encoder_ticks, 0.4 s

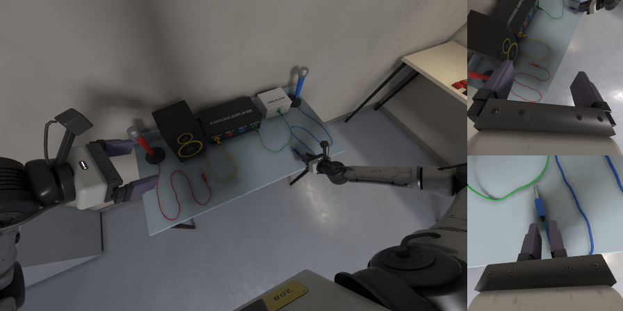R joints 10 82 -65 107 -33 -28 -64, 384 -493 37, 77 -1 -64, -1 -100 0, 16. L joints 59 42 -34 133 -94 82 6, 413 111 442, 27 -69 -67, -95 -31 -6, 94. Torso joints 395. Camera 217 -24 744, 41 -17 -90, -39 -92 0
2162,2977,1313,3271,1670,1724,1325,16,2724,2530,1657,3566,979,2983,2113,94,395

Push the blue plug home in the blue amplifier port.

2175,3036,1319,3338,1726,1716,1298,36,2724,2530,1657,3566,979,2983,2113,94,396
